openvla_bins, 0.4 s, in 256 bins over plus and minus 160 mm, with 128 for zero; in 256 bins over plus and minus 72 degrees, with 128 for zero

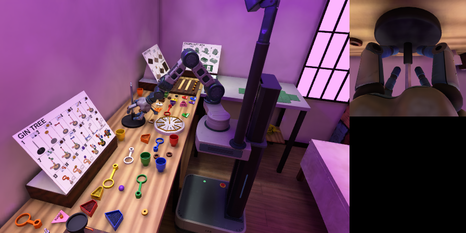R -286 -24 1441, -72 50 49, -63 -17 -76, 66, tips 0 -43 157, 42 0 157, 0 42 157, -42 0 157. Base. Camera 802, 4 -86 -51

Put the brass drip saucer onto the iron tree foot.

194 100 121 128 128 128 105 128 128 128 128 128 128 128 128 128 128 128 128 128 128 128
